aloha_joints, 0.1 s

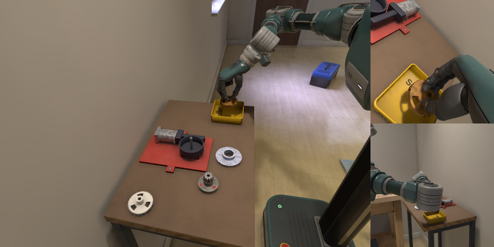R joints 78 55 -85 135 -133 79 -108, 443 -89 88, -1 0 -100, 98 18 -1, 8, tips 15 34 124, 24 56 126, 6 58 125, -10 43 56, -22 42 51. Torso joints 671. Base. Camera 427 639 521, 21 -76 -61, -97 -22 -6
[1.354, 0.957, -1.475, 2.361, -2.321, 1.383, -1.879, 0.08, 0.015, 0.034, 0.124, 0.024, 0.056, 0.126, 0.006, 0.058, 0.125, -0.010, 0.043, 0.056, -0.022, 0.042, 0.051, 0.671, 0.000, 0.000, 0.000]

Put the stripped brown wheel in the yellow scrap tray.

[1.332, 0.963, -1.488, 2.362, -2.352, 1.371, -1.875, 0.00, 0.016, 0.047, 0.120, 0.022, 0.046, 0.122, 0.006, 0.052, 0.122, -0.010, 0.042, 0.056, -0.021, 0.042, 0.051, 0.671, 0.000, 0.000, 0.000]
